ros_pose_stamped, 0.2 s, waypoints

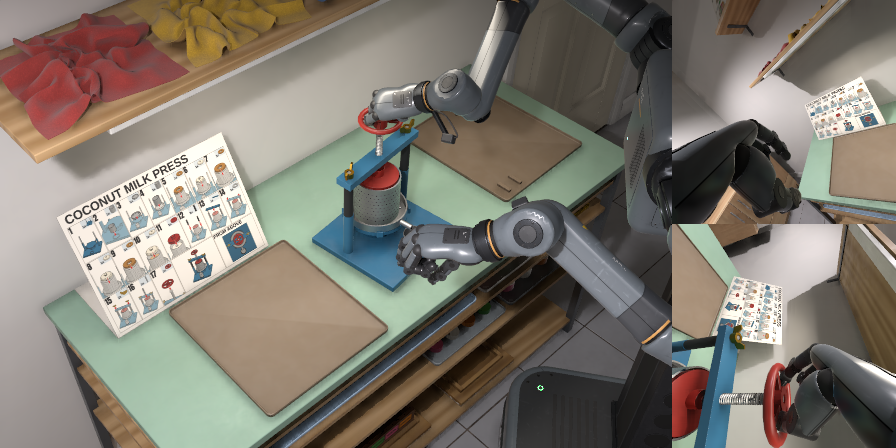R 638 -111 1134, 34 -57 -75, 92 35 16, 15, tips 8 24 123, 25 65 124, 6 45 64, -14 43 56. L 490 399 1231, 34 0 -94, -94 0 -34, 24, tips 17 -18 124, 26 -74 125, 6 -44 75, -13 -40 66. Base. Camera 430 1316 2236, 15 -70 -70, -98 -21 0
right_pose: {position: {x: 0.6384, y: -0.1113, z: 1.1345}, orientation: {x: 0.554, y: 0.752, z: -0.137, w: 0.330}}
right_gripper: {position: 0.0146}
right_thumb: {thumb_x: 0.0081, thumb_y: 0.0237, thumb_z: 0.1225}
right_index: {index_x: 0.0251, index_y: 0.0647, index_z: 0.1244}
right_middle: {middle_x: 0.0056, middle_y: 0.0449, middle_z: 0.0635}
right_ring: {ring_x: -0.0135, ring_y: 0.0425, ring_z: 0.0564}
left_pose: {position: {x: 0.4898, y: 0.3995, z: 1.2314}, orientation: {x: -0.695, y: 0.698, z: -0.122, w: 0.121}}
left_gripper: {position: 0.0240}
left_thumb: {thumb_x: 0.0167, thumb_y: -0.0184, thumb_z: 0.1236}
left_index: {index_x: 0.0260, index_y: -0.0739, index_z: 0.1248}
left_middle: {middle_x: 0.0056, middle_y: -0.0439, middle_z: 0.0749}
left_ring: {ring_x: -0.0131, ring_y: -0.0404, ring_z: 0.0664}
base: {forward: 0.0000, left: 0.0000, turn_left: 0.000}

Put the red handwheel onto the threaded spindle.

right_pose: {position: {x: 0.6381, y: -0.1126, z: 1.1341}, orientation: {x: 0.555, y: 0.751, z: -0.139, w: 0.329}}
right_gripper: {position: 0.0181}
right_thumb: {thumb_x: 0.0080, thumb_y: 0.0207, thumb_z: 0.1225}
right_index: {index_x: 0.0251, index_y: 0.0680, index_z: 0.1244}
right_middle: {middle_x: 0.0056, middle_y: 0.0450, middle_z: 0.0635}
right_ring: {ring_x: -0.0134, ring_y: 0.0426, ring_z: 0.0563}
left_pose: {position: {x: 0.4893, y: 0.3987, z: 1.2318}, orientation: {x: -0.695, y: 0.698, z: -0.122, w: 0.121}}
left_gripper: {position: 0.0245}
left_thumb: {thumb_x: 0.0168, thumb_y: -0.0178, thumb_z: 0.1236}
left_index: {index_x: 0.0254, index_y: -0.0735, index_z: 0.1248}
left_middle: {middle_x: 0.0056, middle_y: -0.0439, middle_z: 0.0750}
left_ring: {ring_x: -0.0132, ring_y: -0.0404, ring_z: 0.0665}
